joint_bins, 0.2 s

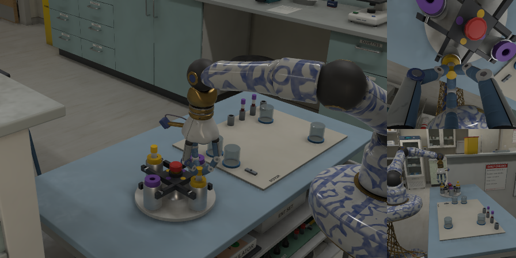R joints -91 59 -79 98 59 76 91, 412 323 129, 2 -1 -100, 0 -100 1, 11, tips 0 -13 145, 11 7 145, -13 7 145. Torso joints 527. Base. Camera -310 1124 764, 61 -66 -44, -72 -69 3

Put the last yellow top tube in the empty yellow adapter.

128 128 128 128 128 128 128 20 128 103 145 159 143 157 97 146 158 128 128 128 128
